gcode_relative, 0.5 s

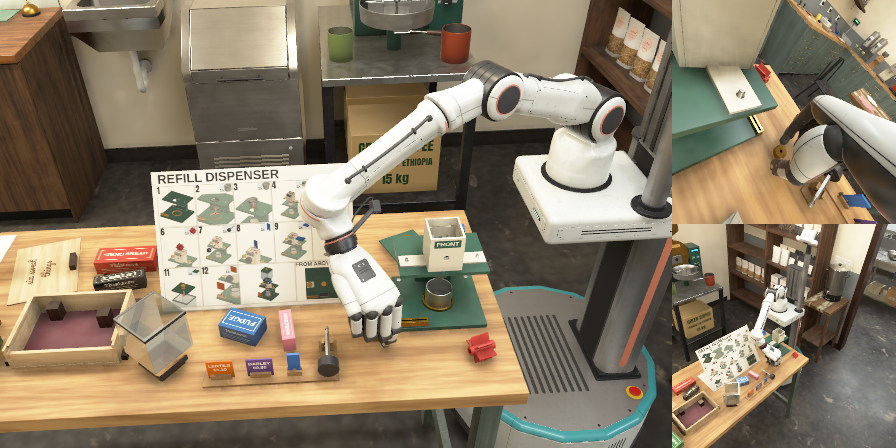R 610 432 22, -1 -1 -100, -54 84 0, 17, tips 22 40 176, 22 94 178, 9 62 106, -14 57 94, -30 56 84. Base. Camera 705 1273 940, -2 -80 -61, -100 5 -3

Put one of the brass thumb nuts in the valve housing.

G91 G1 X0.0 Y0.0 Z0.0 A0.0 B0.0 C0.0 S5.7
M100 (thumb) 0.2 5.3 0.0
M100 (index) 0.4 -6.3 -0.2
